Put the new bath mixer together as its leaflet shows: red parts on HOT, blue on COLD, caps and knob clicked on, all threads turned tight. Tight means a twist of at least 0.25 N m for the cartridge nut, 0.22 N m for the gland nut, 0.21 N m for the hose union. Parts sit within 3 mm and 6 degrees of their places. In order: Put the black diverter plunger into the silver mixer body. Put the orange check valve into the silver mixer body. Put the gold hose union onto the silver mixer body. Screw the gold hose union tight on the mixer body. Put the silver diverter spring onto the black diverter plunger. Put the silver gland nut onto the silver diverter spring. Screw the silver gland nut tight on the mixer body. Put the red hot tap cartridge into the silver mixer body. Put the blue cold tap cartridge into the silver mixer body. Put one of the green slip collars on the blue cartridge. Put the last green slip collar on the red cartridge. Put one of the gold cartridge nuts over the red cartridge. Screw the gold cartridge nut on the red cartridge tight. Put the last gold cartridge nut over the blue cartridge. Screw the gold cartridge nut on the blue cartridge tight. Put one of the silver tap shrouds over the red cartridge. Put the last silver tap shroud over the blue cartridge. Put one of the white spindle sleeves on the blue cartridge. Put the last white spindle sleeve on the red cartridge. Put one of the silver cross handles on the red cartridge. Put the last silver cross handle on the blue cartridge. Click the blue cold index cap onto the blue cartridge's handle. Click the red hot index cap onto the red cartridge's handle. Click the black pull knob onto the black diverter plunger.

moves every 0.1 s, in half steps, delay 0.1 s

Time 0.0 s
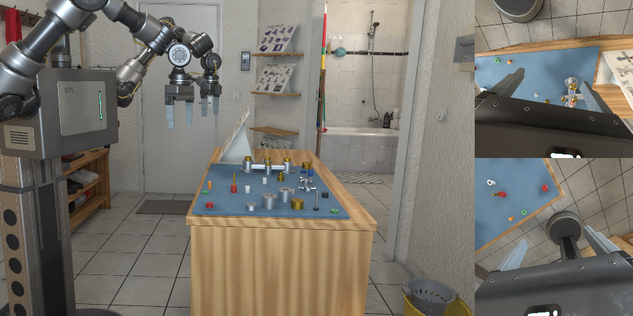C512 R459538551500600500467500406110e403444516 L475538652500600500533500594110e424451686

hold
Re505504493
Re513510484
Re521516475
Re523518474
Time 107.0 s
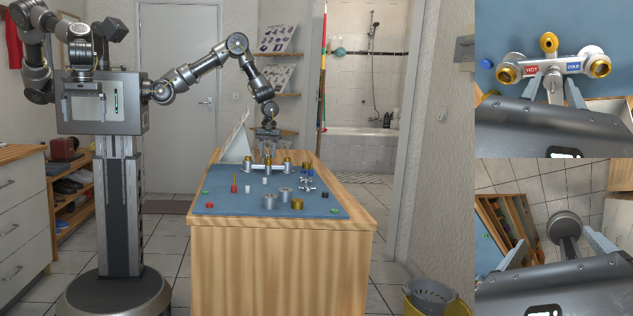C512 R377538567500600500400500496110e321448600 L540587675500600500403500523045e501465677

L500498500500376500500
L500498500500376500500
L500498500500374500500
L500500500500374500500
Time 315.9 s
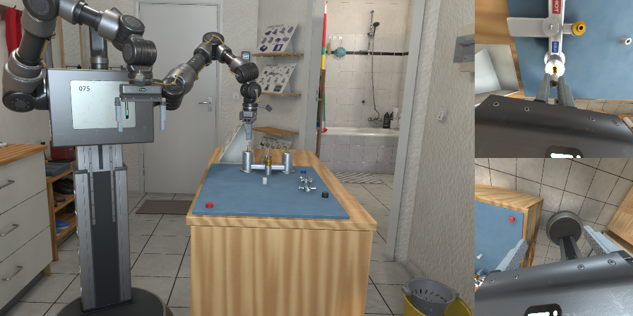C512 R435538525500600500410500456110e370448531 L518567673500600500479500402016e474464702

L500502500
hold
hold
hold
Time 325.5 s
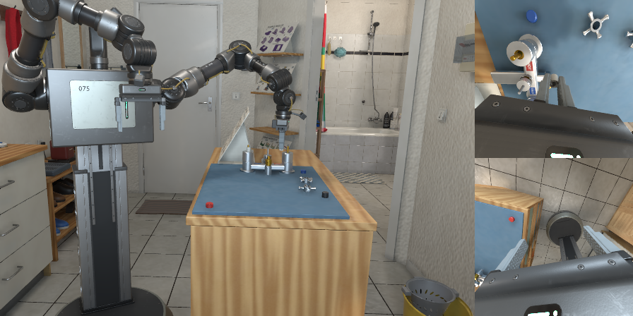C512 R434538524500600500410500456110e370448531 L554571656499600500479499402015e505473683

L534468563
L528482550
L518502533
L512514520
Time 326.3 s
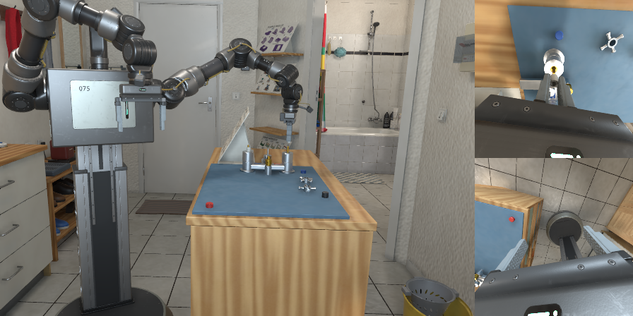C512 R435538525500600500410500456110e370448531 L563567672499600500479500402015e505472682

hold
L498502500
hold
hold
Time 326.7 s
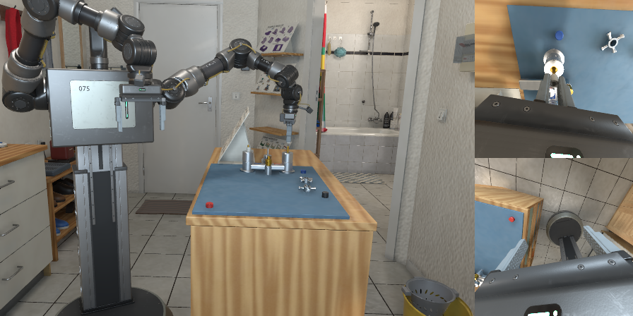C512 R435538524500600500410500456110e370448531 L563568672500600500479500402015e505472682

L500498500
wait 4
L498502500
L496506499
L496510499
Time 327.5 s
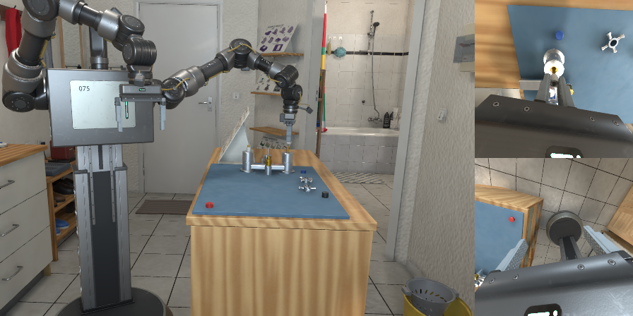C512 R435538524500600500410500456110e370448531 L563568672500600500479500402015e505473682

L498512500
L500512500
L500512500
L500512500
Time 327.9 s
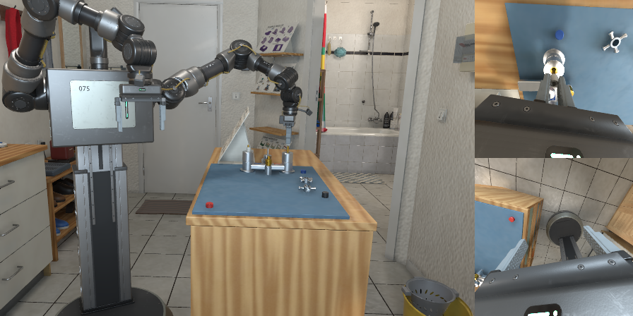C512 R435538524500600500410500456110e370448531 L562570672499600500479500402015e505474682

L498512500
L498512500
L498512500
L500514500
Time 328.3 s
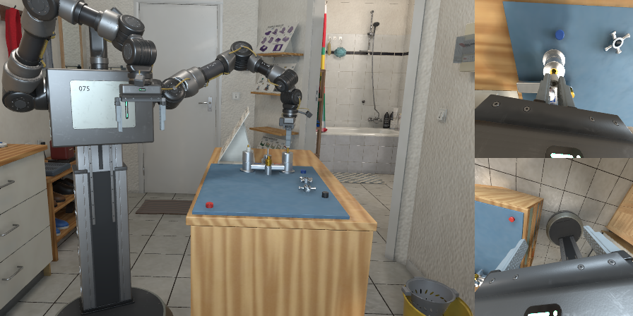C512 R435538524500600500410500456110e370448531 L562573672500600500479500402015e506475683

L500514500
L500512500
L500512500
L498512500
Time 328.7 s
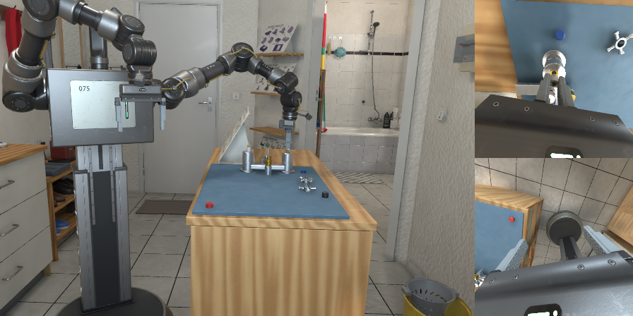C512 R435538524500600500410500456110e370448531 L562575672499600500479500402015e507477683

L498512500
L498512500
L500512500
L500512500
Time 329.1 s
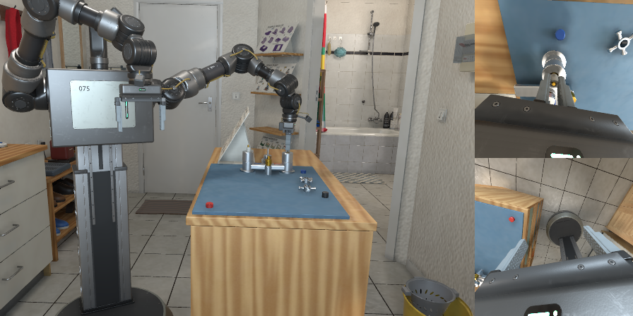C512 R435538524500600500410500456110e370448531 L562578672499600500479500402015e507478683

L500512500
L500512498
hold
hold
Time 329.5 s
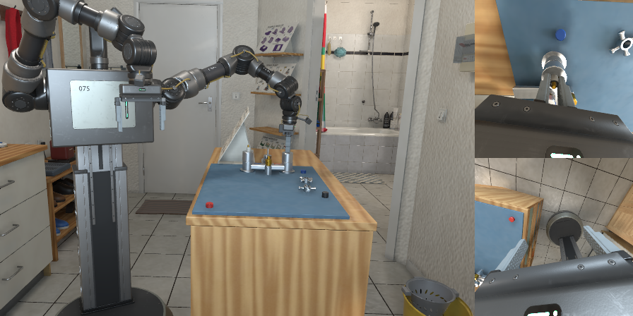C512 R434538524500600500410500456110e370448531 L562580672499600500479500402015e508479683

hold
L500500500
hold
hold
hold
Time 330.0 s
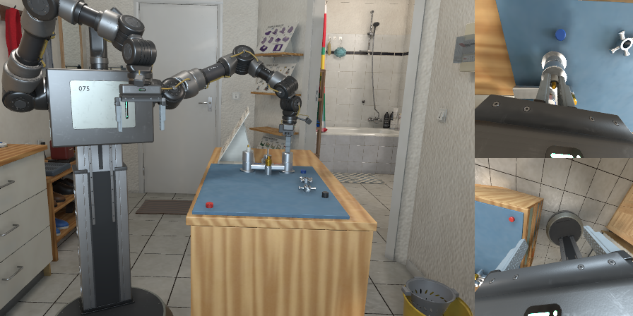C512 R435538524500600500410500456110e370448531 L562580672499600500479500402015e508479683

hold
L500500500500500500511
hold
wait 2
L500494498
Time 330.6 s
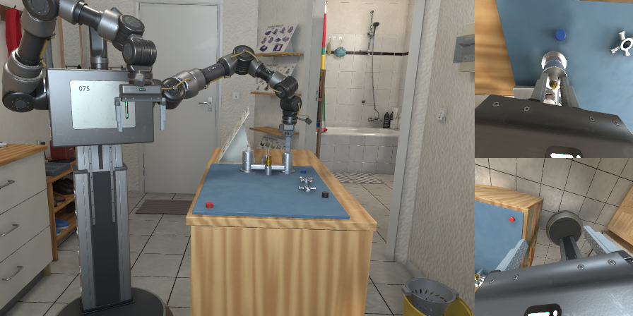C512 R435538524500600500410500456110e370448531 L563580672499600500479500402026e508479683

L502482498
L517476494500500500522
L536478487500498500500
L562492474
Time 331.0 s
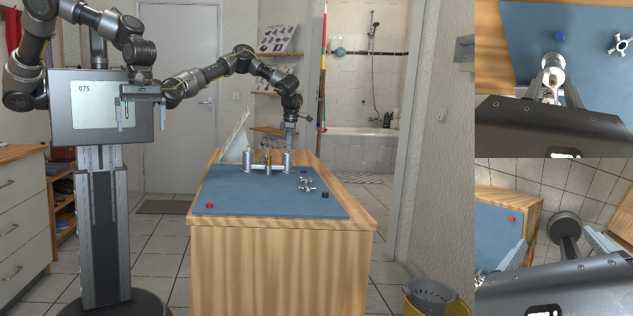C512 R434538525500600500410500456110e370448531 L564577671500600500479500402047e508478682

L582508460500498500500
L583520450500498500500
L572524443
L556522439500496498500
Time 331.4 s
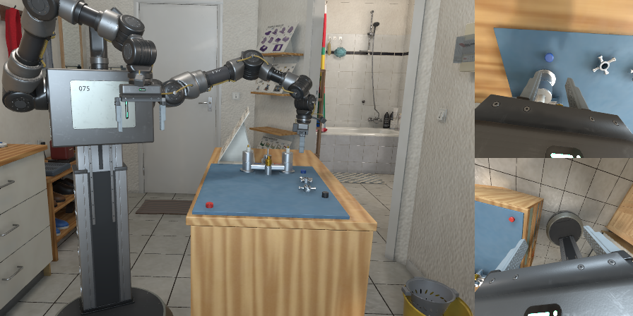C512 R435538524500600500410500456110e370448531 L579578664499600500480500402048e517485671

L538520424500496498500
L522522410500496498500
L501524399500496500500
L483524399
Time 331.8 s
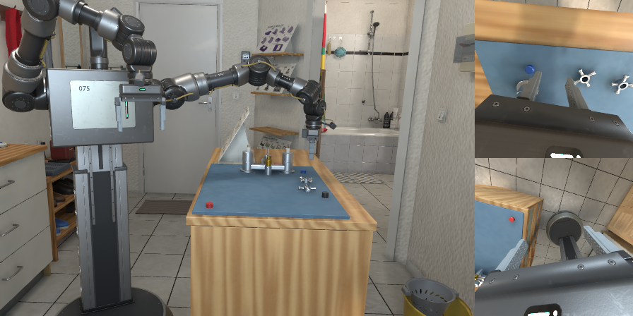C512 R434538525500600500410500456110e370448531 L585582649499600500483500401048e524491658

L468524407
L460524420498498498500
L463526441
L475530460
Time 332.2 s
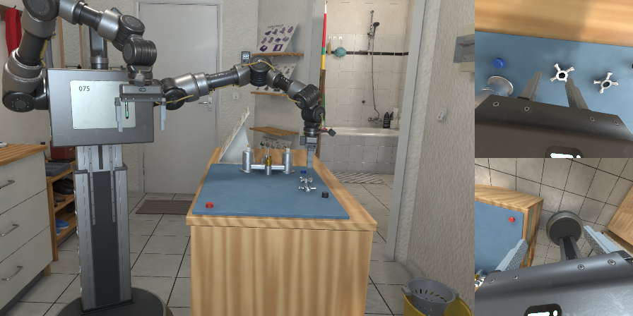C512 R435538524500600500410500456110e370448531 L579587632500600500485500401048e526491654

L486528480
L495522491
hold
L498504500
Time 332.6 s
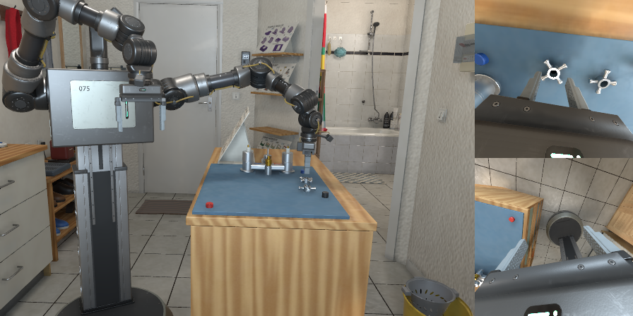C512 R435538524500600500410500456110e370448531 L577592628500600500485500401048e526493654

hold
hold
hold
L500516502
L500532502
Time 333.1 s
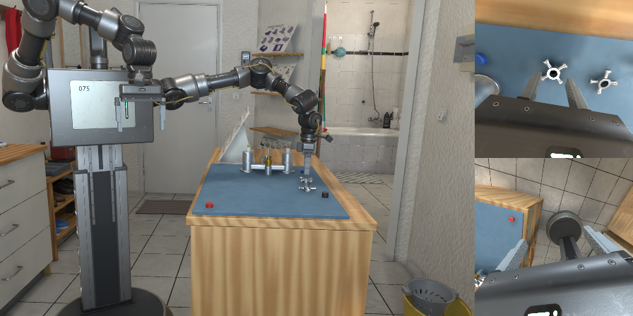C512 R435538524500600500410500456110e370448531 L577592628500600500485500401048e526493654

L500544502
L502542500
L500532500
L500518500
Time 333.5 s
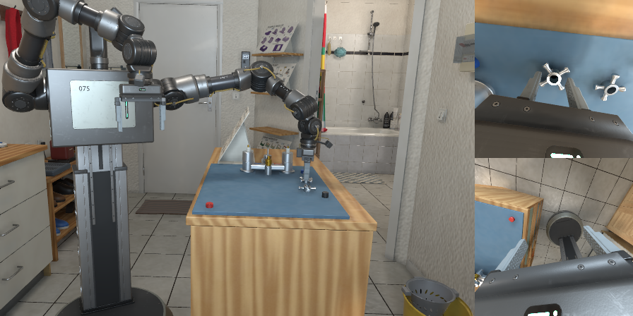C512 R435538524500600500410500456110e370448531 L577598628500600500485500401048e527497652

L498508500500500500500
hold
hold
L500498500500500500460
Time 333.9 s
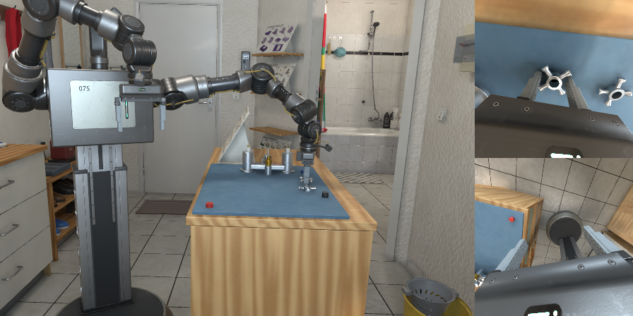C512 R434538524500600500410500456110e370448531 L577602629500600500485500401048e528499652

L500498500500500500460
L500498500500500500460
L500500500500500500490
L500500500500500500490
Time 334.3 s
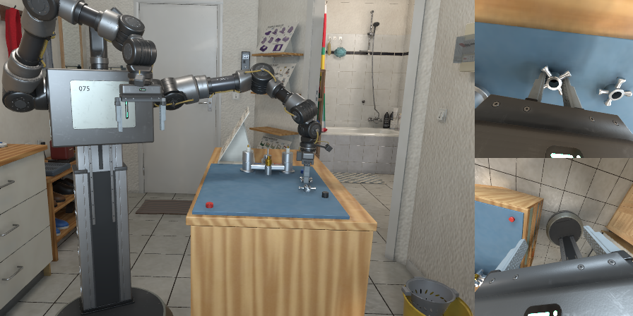C512 R435538524500600500410500456110e370448531 L577602629499600500485500401032e528499652

L500500500500500500490
hold
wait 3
L500486500
L497472504500502500500
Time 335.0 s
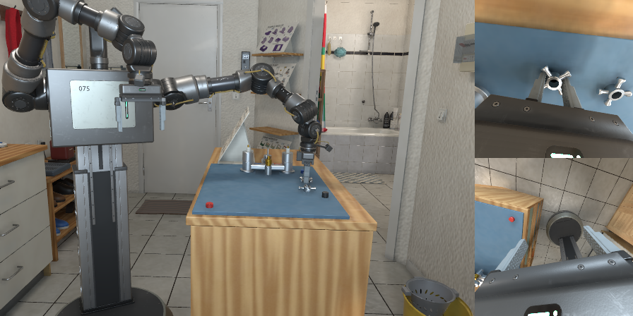C512 R434538524500600500410500456110e370448531 L577602629499600500485500401031e528499652

L494452511500506500500e491482525
L491440525500510500500e485474536
L484430542500518500500e478462548
L480426560500526500500
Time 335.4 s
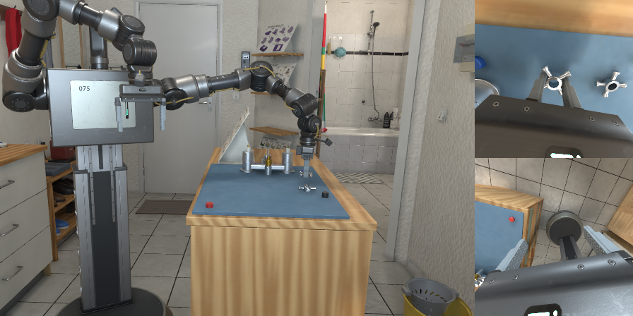C512 R435538524500600500410500456110e370448531 L576595631500600500482500402031e526496656

L474426573502532500500
L472426579502532500500
L471426581502534500500
L471428581500534502500
